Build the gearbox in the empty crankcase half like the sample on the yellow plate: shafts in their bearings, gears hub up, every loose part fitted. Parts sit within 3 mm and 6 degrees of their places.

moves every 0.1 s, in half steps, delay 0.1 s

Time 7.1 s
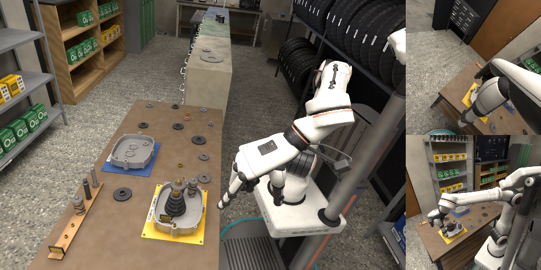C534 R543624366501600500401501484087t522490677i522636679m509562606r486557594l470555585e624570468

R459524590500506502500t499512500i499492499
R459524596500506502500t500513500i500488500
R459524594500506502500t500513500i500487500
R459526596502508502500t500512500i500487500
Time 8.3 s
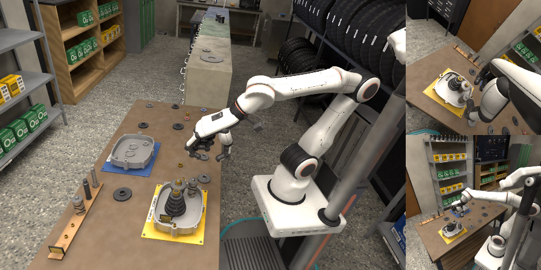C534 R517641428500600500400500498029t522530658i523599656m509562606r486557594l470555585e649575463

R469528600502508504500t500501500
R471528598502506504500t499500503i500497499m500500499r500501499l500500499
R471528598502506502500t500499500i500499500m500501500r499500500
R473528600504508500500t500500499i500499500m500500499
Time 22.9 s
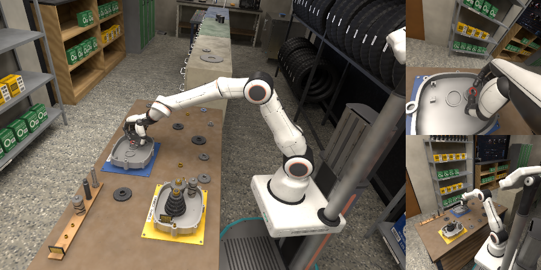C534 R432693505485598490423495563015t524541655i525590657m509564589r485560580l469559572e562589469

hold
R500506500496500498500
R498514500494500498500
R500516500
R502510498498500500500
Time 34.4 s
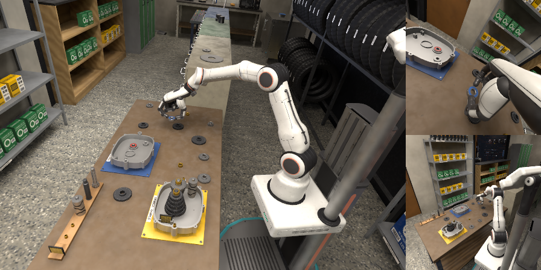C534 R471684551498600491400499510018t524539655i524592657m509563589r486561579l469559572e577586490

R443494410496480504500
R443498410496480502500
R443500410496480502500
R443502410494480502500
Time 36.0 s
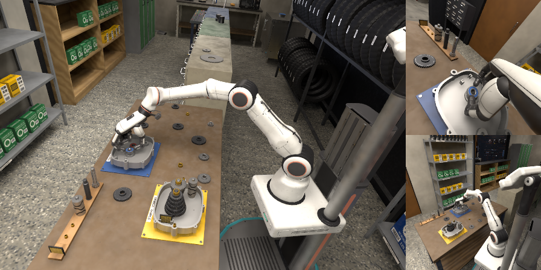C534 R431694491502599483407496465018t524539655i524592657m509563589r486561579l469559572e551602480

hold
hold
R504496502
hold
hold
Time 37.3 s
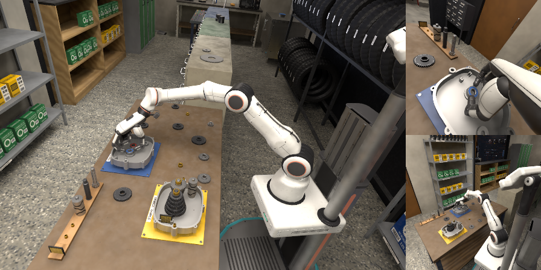C534 R431697492506597478406497465018t524539655i524593657m509563589r486561579l469559572e549607483

R500498502506500502500
R502500498510500504500
R504500498514500506500
R504502496518500508500
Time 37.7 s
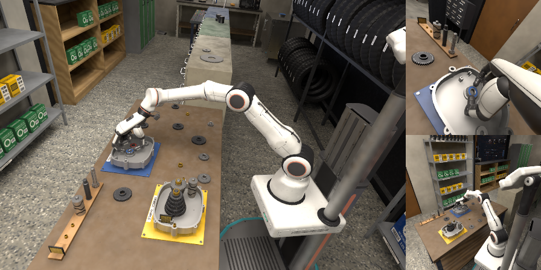C534 R431697493503599485406497465018t524539655i524592657m509563589r486561579l469559572e550604481

R504502496518500506500
R504502496512500504500
R502502498
R502502498
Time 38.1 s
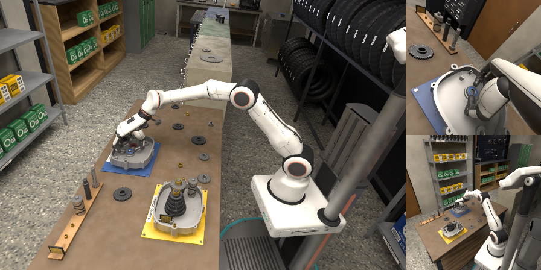C534 R431698492500600494406498465018t524539655i524592657m509563589r486561579l469559572e552600478

hold
hold
Rt501507498i501494498
R502496498t501500500i500499500
Rt500499500i500501500
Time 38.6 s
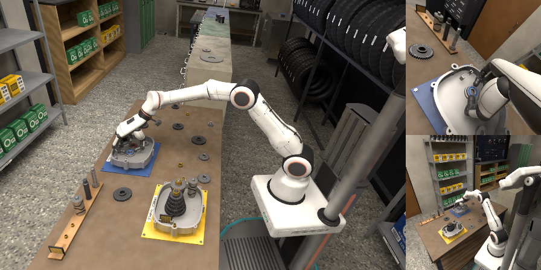C534 R431698492500600494406498465018t524539655i524592657m509563589r486561579l469559572e552600478

R502494498t500498500i500502500
R502488500t499497500i500503500
R504480500t499494500i499507500m500499506r500498505l501498505
R504470500i499507500m500498510l500498504
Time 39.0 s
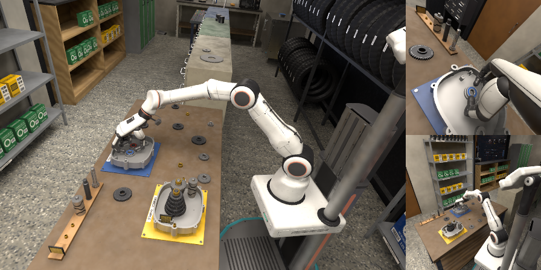C534 R431696492500600494406498465023t524535655i524596657m509563591r486560580l469558573e553600478

R502462498m500498511r500497510l501498508
R502454500m500500508l500499505
R502450500m500501505r499500505
R502446500m500501503r500500503l500500502
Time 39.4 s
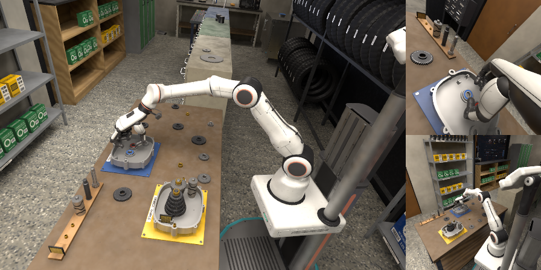C534 R431687492499600494406497465029t523532655i523601657m509562603r486558590l469556580e555597477

R502448498t500501500m500500502r500500503l501500502
R502468498l501500502
Rm500500501r500500502l501500502
Rl500500502
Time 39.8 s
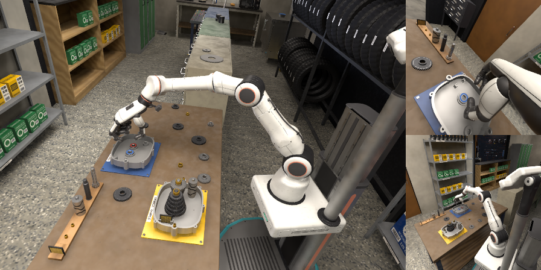C534 R431680492500600494407497465028t523532655i523601657m509562605r486558593l470556583e556596476

R502498500
hold
Rt500497505i500505507m500500506l501499501
Rt500485516i501520518m499504528
Rt502467521i506536520m498534559
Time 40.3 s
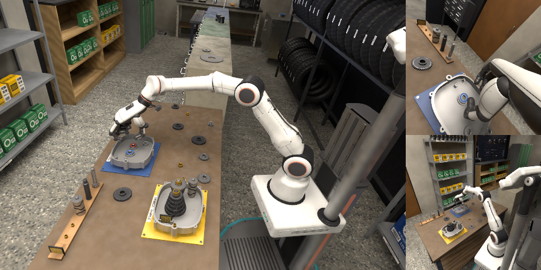C534 R431680492500600494407498465032t523530658i523605662m509562610r486557594l470555585e556596477

Rt502465515i509537511m499567561
Rt500470504i508520503m501578538
Rt497485499i505505500m502552511
Rt496492498i502504499m502523500
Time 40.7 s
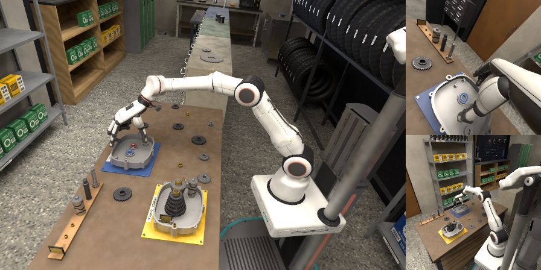C534 R431680492500600494407498465130t524489677i532645678m508636678r486557594l470555585e556596477

Rt498497499i501504499m501507500
hold
Rm500501500 B500501500
B502510500
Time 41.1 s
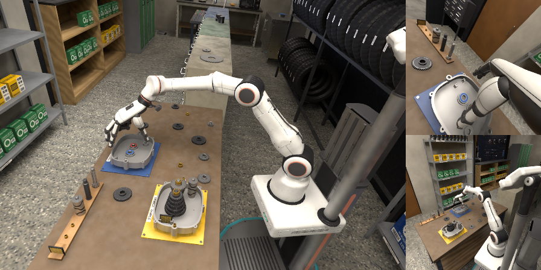C534 R431680492500600494407498465136t522484675i534649677m509649678r486557594l470555585e556596476

B506524500
B509538500
B510544501
B509541501
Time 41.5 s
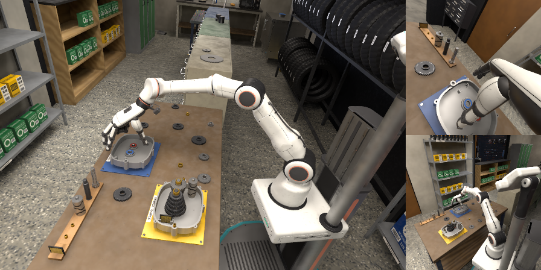C534 R430680480500600493407497465136t522484675i534649677m509649678r486557594l470555585e555596461

B507530500
B503514500
hold
hold
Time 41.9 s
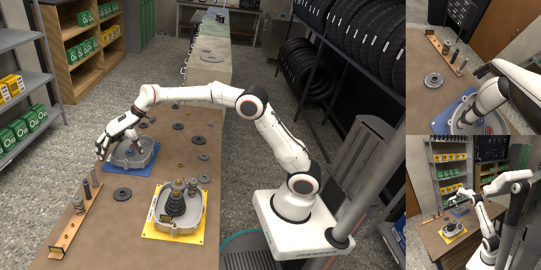C534 R429680468500600494407498464136t522484675i534649677m509649678r486557594l470555585e554596453

hold
hold
hold
hold
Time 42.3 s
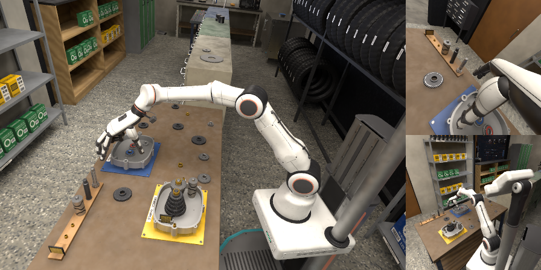C534 R429680469500600494407498464136t522484675i534649677m509649678r486557594l470555585e554596453

hold
R500478490500498502500t500505501i500493501m500495500
R498458478502494504500t500510501i500487501m500489500
R494446454504486506500t500512501i500487500m500488500
R488450430506480510500t500513500i500489500m500488500
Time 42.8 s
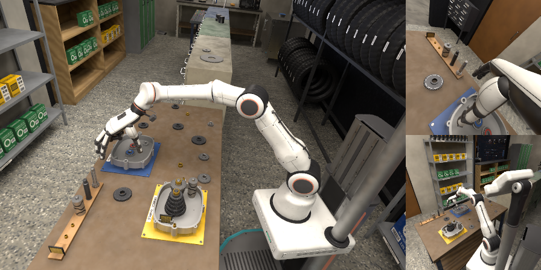C534 R429674466498600495408496461126t522492676i533638678m509641678r486557594l470555585e555594451

R483456410506476512500t500512500i500488500m500488500
R483464402506472514500t500513500i500488500m500488500
R481472396506470514500t499513500i500489500m500488500
R479480396506470514500t500512500i500488500m500488500
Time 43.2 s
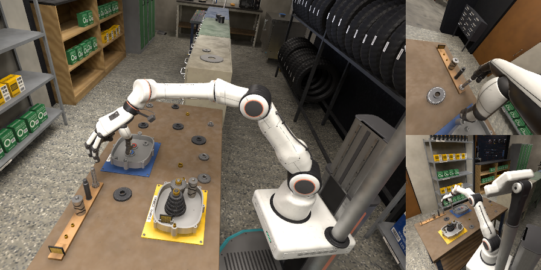C534 R424666446489599499418490443094t522508677i533622678m509625678r486557594l470555585e555592444

R479486398506470516500t500511500i500488500m500488500
R479490396504470516500t500510500i500488500m500488500
R479494396504470516500t500510500i500488500m500488500
R479498398506470516500t500509500i500488500m500488500
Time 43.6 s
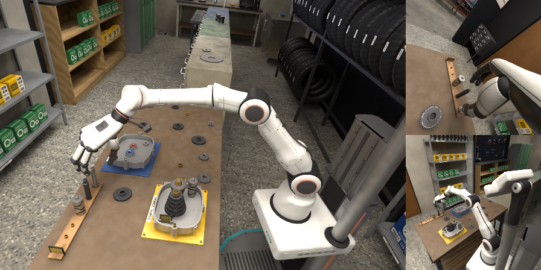C534 R418663423478598501435486426065t521522677i533607678m509610678r486557594l470555585e552594437

R479502398506470516500t500509500i500488500m500488500
R481506396504470516500t500509500i500488500m500488500
R479512398504470516500t500510500i500489500m500488500
R479518400504470516500t500510500i500494500m500495500
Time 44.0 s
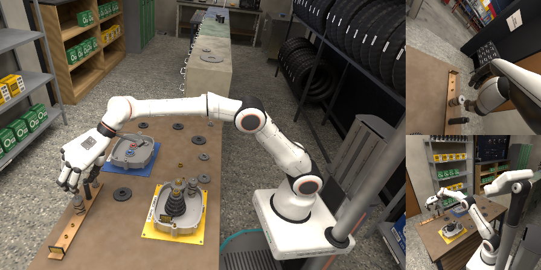C534 R413664400467594500456484412038t521534677i533591678m509594678r486557594l470555585e547600430

R479528402504472516500t500511500i500497500m500495500
R479536406504472516500t500501499i500497499l500500499
R482550412504474516500t501506498i500495498m500493498r500500497l500501497
R484564424504478514500t500503500i501500500m500498500r500499500l500501500
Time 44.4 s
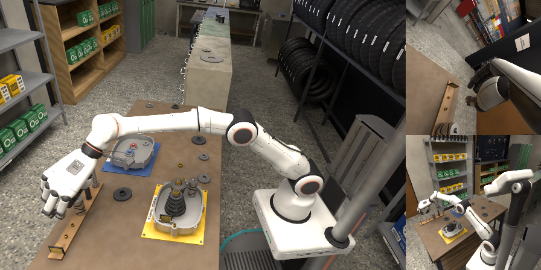C534 R407671378457590496478485404022t521543676i533585678m509587678r486557594l470555584e540610422

R488570448502484510500t500505499i500499500m500499499r500500499l501500500
R494566472500490506500t500510498i499496499m500497499r500501497l500500498
R498542492t500500501i500501501m500501501r500500501l500500501
Rt500501500i499500500m500499500r500500501l500500501
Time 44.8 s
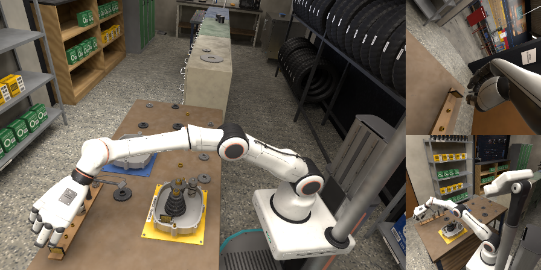C534 R404686367453588494489487401010t522552674i533582677m509583676r486558591l470556582e536617419

Rt499495502i500504501m500503501r500500503
R502498502
hold
hold
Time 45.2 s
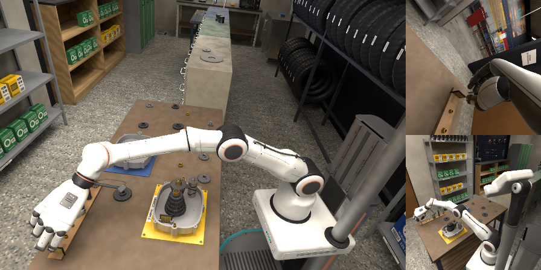C534 R404686367452588493489486402018t521547677i533586678m509586678r486557594l470556584e536617419

R504516504
R506536504500502500500
R504542504
R502534500
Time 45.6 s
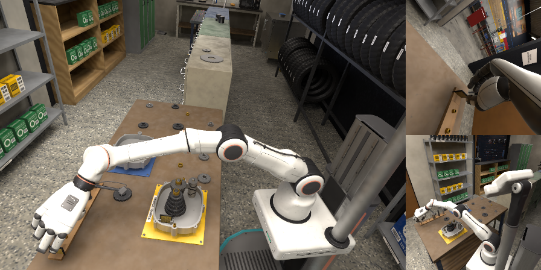C534 R405691367453588494488487402018t521547677i533586678m509586678r486557594l470556584e536618419

R502526502
R504520502
R502510502
hold
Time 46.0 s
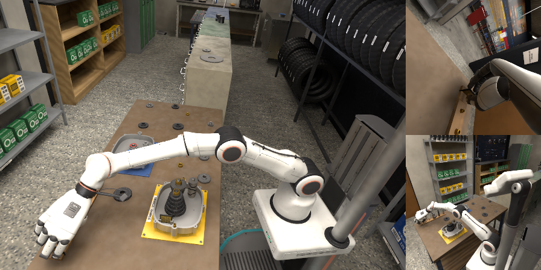C534 R405697367452588494488487402018t521547677i533586678m509586678r486557594l470556584e535619419

hold
hold
Rt500506500i500495500m500495500
hold
Rt500506500i500495500m500495500
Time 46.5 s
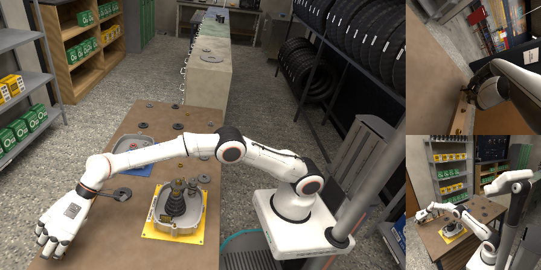C534 R405697367452588494488487402010t521551677i533582678m509582678r486557594l470556584e535619419

Rt500505500i500495500m500495500
Rt500505500i500495500m500495500
Rt500505500i500494500m500495500
Rt500502499i500499499m500499499
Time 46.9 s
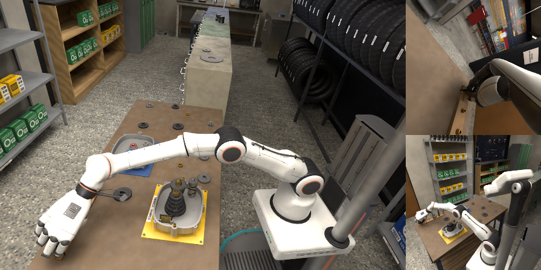C534 R405697367452588494488487402001t521555677i533577678m509578679r486557594l470556584e535619419

Rt501511496i499496498m500495497r500500498l500500499
Rt502521492i498492496m499491495r500500496l501500496
Rt503526490i498489496m499488494r500500496
Rr500500496l501501496
